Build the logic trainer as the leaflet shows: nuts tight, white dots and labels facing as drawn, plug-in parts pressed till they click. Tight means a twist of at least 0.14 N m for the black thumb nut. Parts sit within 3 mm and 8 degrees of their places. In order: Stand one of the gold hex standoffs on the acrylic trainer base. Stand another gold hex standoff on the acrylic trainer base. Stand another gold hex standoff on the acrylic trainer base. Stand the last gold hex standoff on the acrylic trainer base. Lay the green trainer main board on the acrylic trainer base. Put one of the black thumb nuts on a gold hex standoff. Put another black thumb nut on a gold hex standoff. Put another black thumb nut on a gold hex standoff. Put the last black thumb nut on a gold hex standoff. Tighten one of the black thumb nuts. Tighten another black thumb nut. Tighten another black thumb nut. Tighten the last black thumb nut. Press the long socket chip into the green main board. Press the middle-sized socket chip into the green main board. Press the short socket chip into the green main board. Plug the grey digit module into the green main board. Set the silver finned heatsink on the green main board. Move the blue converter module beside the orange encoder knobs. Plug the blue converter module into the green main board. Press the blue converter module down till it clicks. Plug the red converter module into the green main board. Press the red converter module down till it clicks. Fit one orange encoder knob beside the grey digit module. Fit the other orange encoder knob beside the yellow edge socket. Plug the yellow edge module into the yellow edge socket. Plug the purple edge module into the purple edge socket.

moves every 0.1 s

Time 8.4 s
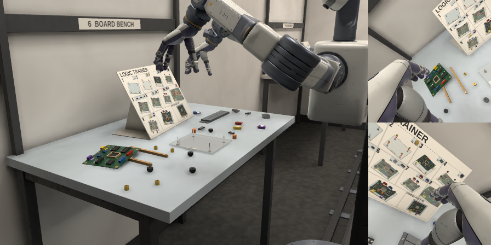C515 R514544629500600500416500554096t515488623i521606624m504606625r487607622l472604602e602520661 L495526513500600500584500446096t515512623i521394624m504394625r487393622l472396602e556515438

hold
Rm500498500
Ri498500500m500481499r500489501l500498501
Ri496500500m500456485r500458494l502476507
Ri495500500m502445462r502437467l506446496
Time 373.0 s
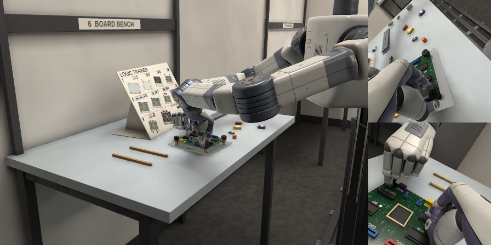C515 R502596564508593463448472419000t521544580i517550625m506543575r490540566l478539560e578554645 L517595537500600500449500414009t516469624i515436626m507455563r490457555l478459551e540537448

L498502501t501506500m500500504r500501503l500501503
Lt499503500i500497500m500501508r500502507l501503504
Lt497501500l501501505
Li500501500m499499504r500501503
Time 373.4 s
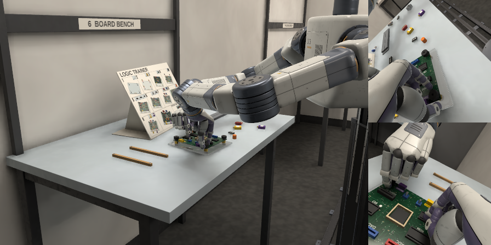C515 R502596564508593463448472419000t521544580i517550625m506543575r490540566l478539560e578554645 L517595537500600500449500414016t517475624i515431626m507456570r490459562l479461556e540537448

Lm500500502r500500502l500500503
Lm500500502r500500502
Lm500500502l500500502
Lm500500502r500500502
R498501501500500499500
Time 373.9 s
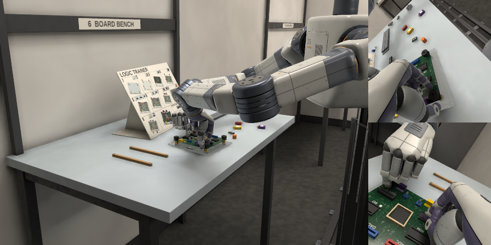C515 R502596564508593463448472419000t521544580i517550625m506543575r490540566l478539560e578554645 L517595537500600500449500414016t515475624i515432626m507456573r490459565l479461559e540537448

R499498501501500499500
R499493501
R500480501i499507501
R499469500501499500500i499503500
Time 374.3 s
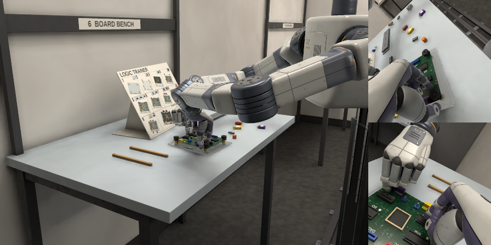C515 R502590564508593464448473419000t521544580i516553626m506543575r490540566l478539560e578552646 L516595537500600500448500414016t515475624i515432626m507456574r490459566l479461560e540537448

R500471500i500497499
R499479500i501496499
R500489500 Li500501499
hold
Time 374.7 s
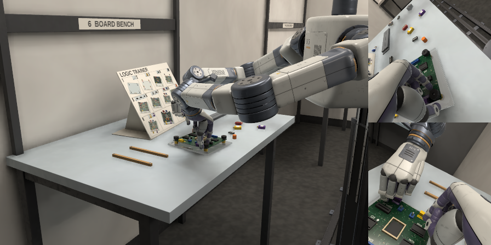C515 R502583564509593465449474418000t521544580i517548625m506543575r490540566l478539560e576548647 L516595537500600500448500414016t515475624i515432625m507456574r490459566l479461560e540537448

hold
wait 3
Rt500500503i499503501 Li500501501
Rt499498518i497519504
Rt497480538i497539503
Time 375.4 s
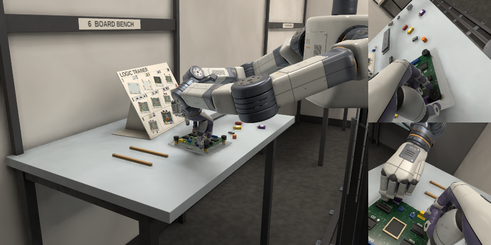C515 R502583564509593465449474418000t520544592i515560627m506543575r490540566l478539560e576548647 L516595537500600500449500414016t515475624i515433626m507456574r490459566l479461560e540537448

Rt495452539i499548498l501500500
Rt496448523i500535496
Rt498467506i501522495l501500500 Li500499500
Rt499486499
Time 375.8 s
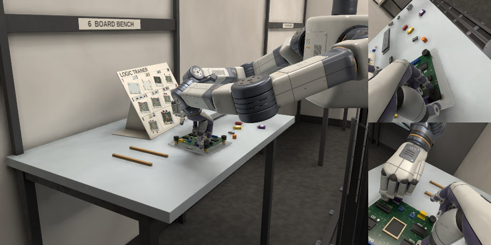C515 R502583564509593465449474418063t516492624i515599626m506543575r490540566l478539560e576549647 L516595537500600500449500414016t515475624i515433626m507456574r490459566l479461560e540537448

Rt499494499
Ri500506498
hold
hold
hold
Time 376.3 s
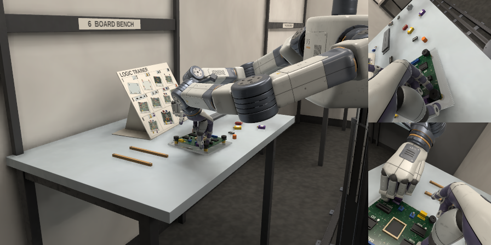C515 R502583564509593465449474418070t515488623i515603625m506543575r490540566l478539560e576549647 L516595537500600500449500414016t515475624i515433626m507456574r490459566l479461560e540537448

Li500499499
hold
R502500505500501500500t500515501i499488501 L500496499
R505501513500503500500t500516500 L500486498500498500500
R509501520501507501500t500514497i500488498 L500478493500494500500i500500501
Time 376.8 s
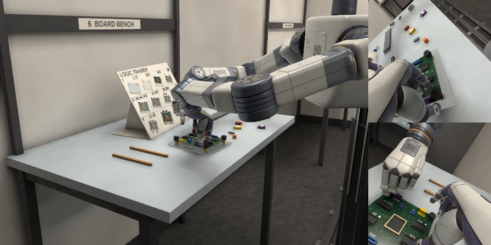C515 R503583568508593465446474420050t515502624i515592626m506543575r490540566l479539560e578548648 L516592537500600500450500413016t515475624i515432625m507456574r490459566l479461560e540536447

R510501522503513501500t500510492i500491490 L500476484500488500500
R511501521504517501500t501512484i501488482 L500478476500483500500
R510501519504519500500t501510486i501490485 L500482471500480500500
R510501519504520500500t501511491i502490492 L501487470500480500500e514485461
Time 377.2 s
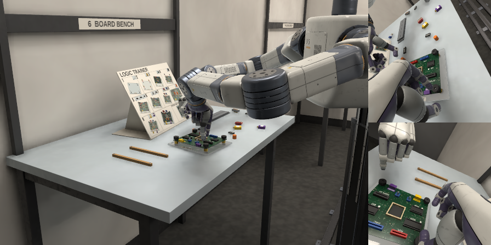C515 R507584576499595469429478433029t516516608i516577608m506543575r490540566l479539560e588541656 L516584527500600500472500404016t515475624i515432626m507456574r490459566l479461560e543531434

R509501519504520500500t501510497i502490499 L500490470500480499500e516487463
R509501518504519499500t501506499i501495500 L500491471500481499500
R509501517504519499500t500502499i500495500 L500492471500481500500
R508501516504520499500 L500493471500481500500
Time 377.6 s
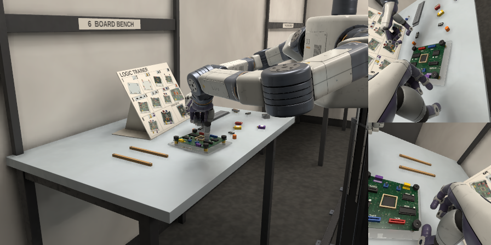C515 R511584584492597476413481454017t517523606i517569608m506543574r490540566l479539560e596533661 L517580515500600500499500400016t515475624i515432626m507456574r490459566l479461560e550527420

R508501516504520499500i500498500 L500493472499480500500
R507500516504520498500t500503500 L500494473499480500500
R507501517504520498500t500501500i500498499 L500494473500481500500
R507501517504520498500t500504499i501494498m500500498r500501498l500500498 L500495473500481499500
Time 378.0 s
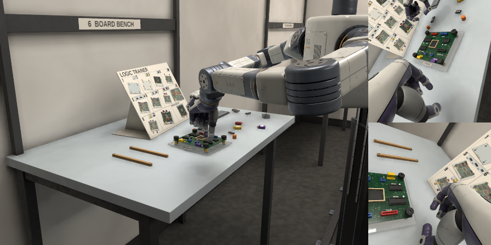C515 R513585591489598484403485479015t517525606i517567607m506543574r490540566l478539560e600530663 L517577504500600500527500404016t515475624i515432626m507456574r490459566l479461560e559523409

R508502517504520498500t500501500i500498500m500501500r500501500l501500500 L500494473500480500500e521490479
R507503516504520497500i500502501r500500501 L500494474499480500500
R507503516504520497500m500500501l500500501 L500493474499481500500
R507504516503520497500 L500494474500481500500
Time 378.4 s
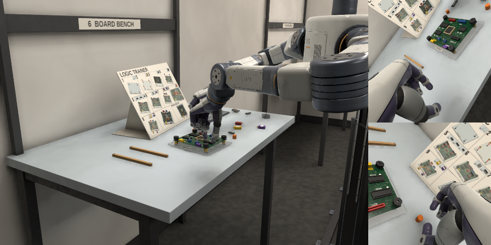C515 R516585598488599492401489507014t517526606i518567608m506544574r490540566l479539560e601531663 L517575493500600500552500415016t515475624i515432626m507456574r490459566l479461560e567520401

R507505517503520496500 L500494473500481500500
R507507517503519496500e496506498 L500494473500480500500
R507509517503519496500 L500494474499480500500
R506512515503519496500 L500494474500480500500
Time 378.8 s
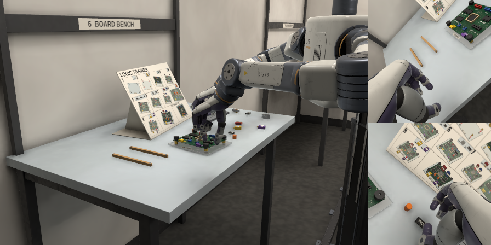C515 R519588605492600498406493533014t517526606i517568608m506543574r490540566l478539560e601533662 L517572482500600500574500433016t515475624i515432626m507456574r490459566l479461560e576519395

R505515512502519496500 L500494473500481500500
R504518508502516496500 L500494472500481500500
R502519504501511497500 L500494472499481500500
R500515502501506498500 L500494472499481499500
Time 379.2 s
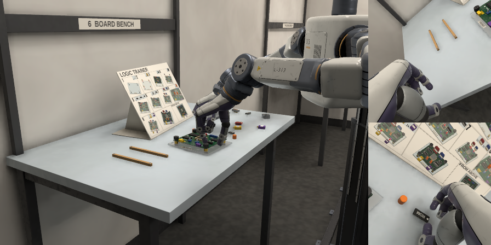C515 R521596608497600501414497551014t517526606i517568608m506543574r490540566l478539560e598541659 L517570470500600500589500455016t515475624i515432626m507456574r490459566l479461560e585517391

L500493472499481499500
R500502500500501500500 L500492470500480500500
L500492469500480500500
L501493468499481500500
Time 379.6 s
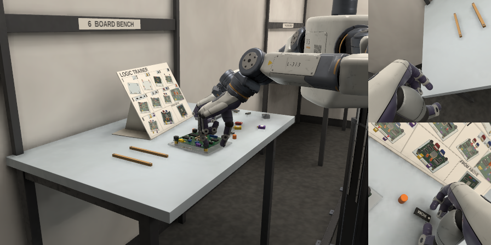C515 R521596608497600501415497552014t517526606i517568608m506543574r490540566l478539560e598542658 L517567458501600500598499482016t515475624i515432626m507456574r490459566l479461560e592516388

L500493468499482500500
L500493470500485500500
L500494475500489500500
L500496482500494500500
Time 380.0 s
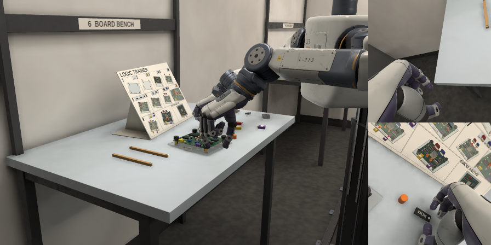C515 R521597608497600501415497552014t517526606i517568608m506543574r490540566l478539560e598542658 L518564447501600500600499501016t515475624i515432626m507456574r490459566l479461560e599514386

hold
hold
L500500500499500500500
L500500500
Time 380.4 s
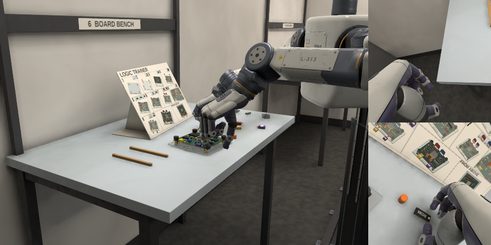C515 R520597609497600501415497552014t517526606i517568608m506543574r490540566l478539560e598542658 L518564445501600500600499502016t515475624i515432626m507456574r490459566l479461560e600514386

hold
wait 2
L501500500
L502499500
hold
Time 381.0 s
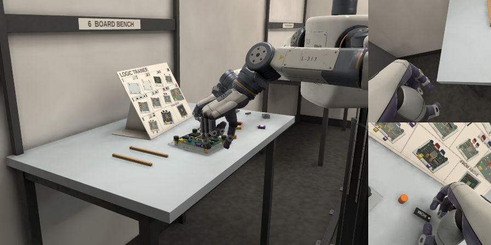C515 R520597609497600501415497552014t517526606i517568608m506543574r490540566l478539560e598542658 L518564446500600499600500502016t515475624i515432626m507456574r490459566l479461560e601514386

hold
hold
R496505502500499500500
R493510504
R493514505
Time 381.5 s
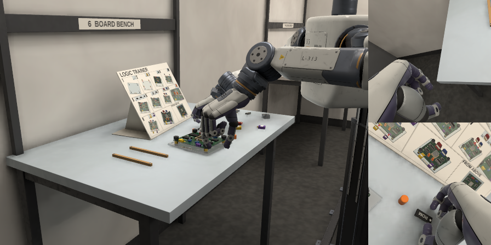C515 R519599609497600501414497552014t517526606i517568608m506543574r490540566l478539560e598543658 L518564445500600499600500502016t515475624i515432626m507456574r490459566l479461560e601514386

R496514504501499500500
R498514502
R499514500
R500509499
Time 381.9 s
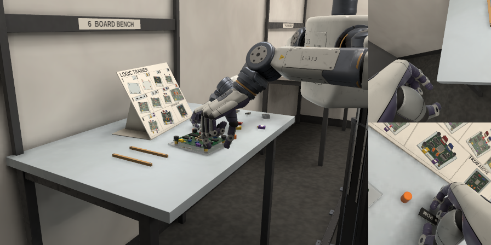C515 R518605610497600502414496551014t517526606i517568608m506543574r490540566l478539560e598545657 L518564445500600499600500502016t515475624i515432626m507456574r490459566l479461560e601514386

R500504500
hold
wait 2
Rt501505500i500495500
hold
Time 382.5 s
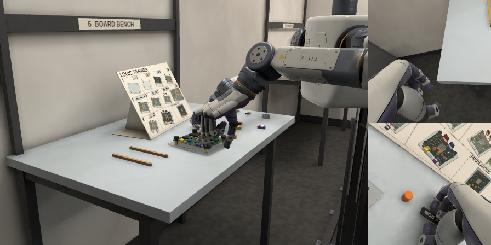C515 R518605610497600502414496551013t517527606i517567608m506543574r490540566l478539560e598546657 L518564445500600499600500502016t515475624i515432626m507456574r490459566l479461560e601514386

Ri501495500
Ri501494499
Rt500501500
Rt500502500i500495500
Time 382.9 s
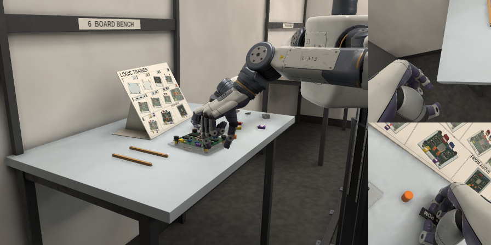C515 R518605610497600502414496551005t518531606i518560608m506543574r490540566l478539560e598546657 L518564445500600499600500502016t515475624i515432626m507456574r490459566l479461560e601514386

Ri500498500
Rt500501499i500498499r500500499l501500499
Rt501503498i501496497m500500497r500500497l501500497
R500500500t501504498
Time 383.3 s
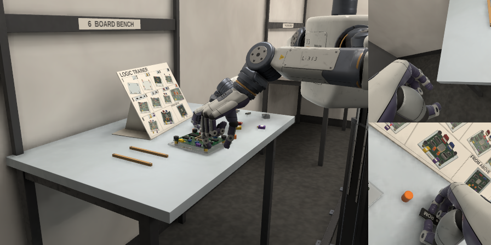C515 R518605610497600502414496551003t518532606i518559608m506543573r490540565l479539559e598546657 L518564445501600499600500502016t515475624i515432626m507456574r490459566l479461560e601514386

Rt500504498i501494497m500500497r500500497l501500497
Rt500505498m500500497r500500497l501500497
Rm500500497r500500497
Rm500500497r500500497l500500498
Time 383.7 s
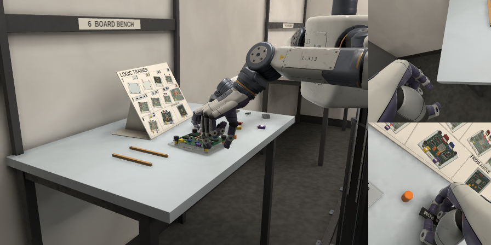C515 R518605610497600502414496551003t518533606i518559608m506543569r490540561l479539555e598546657 L518564445501600499600500502016t515475624i515432626m507456574r490459566l479461560e601514386

Rm500500497r500500497l500500498
R500498500
R500490500500499500500m500500497r500501498l500501498
R500481500500497500500
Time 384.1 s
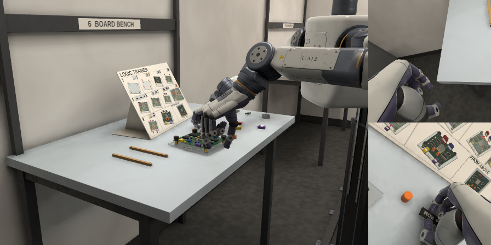C515 R518604610497600502414496550003t518533606i518559608m506543566r490540558l479539553e598545657 L518564445501600499600499502016t515475624i515432626m507456574r490459566l479461560e601514386

R499475499500491500500
R499472496500485500500m500501499r499501499l500501499
R498472493500482500500
R497474489499481500500
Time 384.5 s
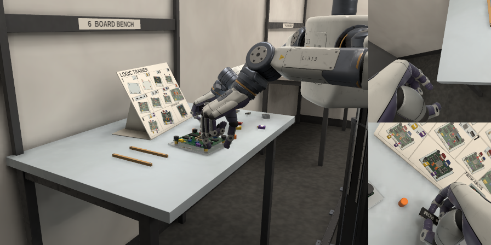C515 R518593609497600502406496534003t518533606i518559608m506544564r490541557l478541551e599537661 L518564445500600499600500502016t515475624i515432626m507456574r490459566l479461560e601514386

R495479485499481500500m500501499r500501499l500501499
R495483483500481500500
R494487480500481500500
R494490478500481500500
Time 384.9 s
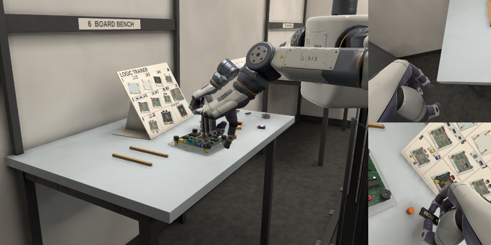C515 R516586602496600501400496508004t518533606i518559608m506545563r490542556l478542551e598533662 L518564445501600499600499502016t515475624i515432626m507456574r490459566l479461560e601514386

R493494477499481500500
R493496477499481500500
R493498478500481500500e489505496
R493499477500480501500e488505495
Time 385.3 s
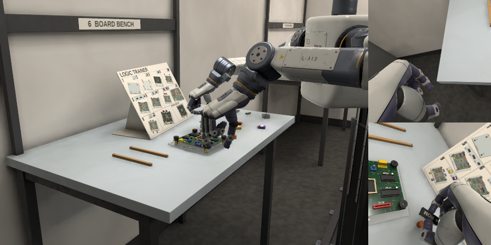C515 R513584592497600500402497481004t518533606i518559608m506545563r490542556l478542551e594536660 L518564445501600499600499502016t515475624i515432626m507456574r490459566l479461560e601514386

R493500477500480500500
R493502476499481500500
R493503476499481500500
R493505476500481500500
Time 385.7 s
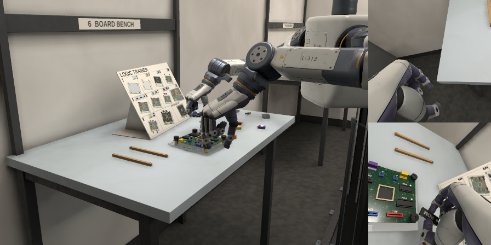C515 R510584583497600498411496455004t518533606i518559608m506545563r490542556l478542551e589540657 L518564445501600499600499502016t515475624i515432626m507456574r490459566l479461560e601514386

R493507476500481500500
R494511477500481500500
R494517481499481501500
R496522486499483500500
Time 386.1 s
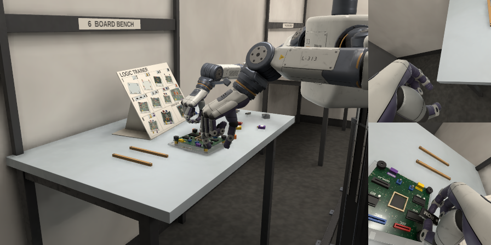C515 R508589573497600497427496432004t518533606i518559608m506545563r490542556l478542551e582545652 L518564445501600499600499502016t515475624i515432626m507456574r490459566l479461560e601514386

R498522493500488500500
R499519497500492500500
R500512500
Rt499504498i501493497r500501500
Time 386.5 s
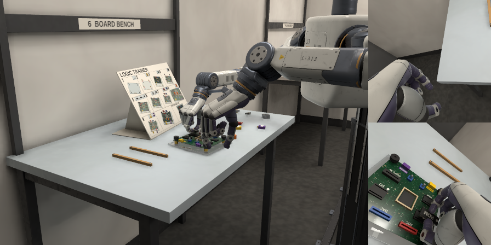C515 R507596571498600497436496423004t518533606i518559608m506545563r490542556l478542551e581547650 L518564445501600499600499502016t515475624i515432626m507456574r490459566l479461560e601514386

hold
hold
hold
R500501500501499501500
